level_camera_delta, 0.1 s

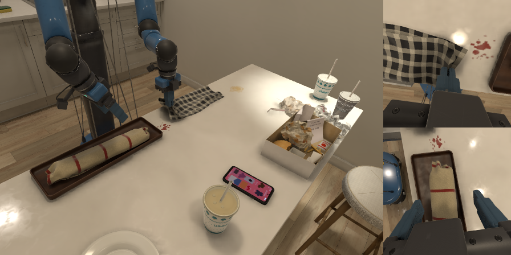R -207 485 652, 45 87 20, 71 -21 -68, 94. L -41 574 868, 8 100 -2, -71 5 -70, 2. Base. Camera 1560, 6 63 78, 100 -9 0

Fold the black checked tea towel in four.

R500500500 L493512493502500500499 B500500500
